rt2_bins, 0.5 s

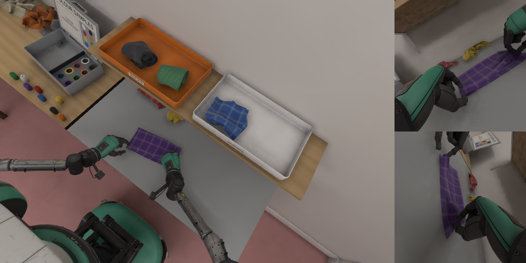R 530 -25 31, 44 -3 -90, 37 91 15, 0, tips 16 39 122, 16 58 123, 6 44 71, -10 40 62, -21 39 57. L 446 185 34, 41 -22 -88, -91 -6 -41, 11, tips 15 -28 124, 15 -66 125, 7 -43 74, -10 -40 66, -22 -39 59. Base. Camera 322 -179 978, 38 15 -91, 58 -81 11

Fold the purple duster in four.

0 120 122 145 134 160 95 225 128 128 128 129 128 128 128 128 128 128 128 129 128 128 128 121 135 145 132 157 101 225 128 128 128 128 128 128 128 128 128 128 128 128 128 128 128 128 128 128
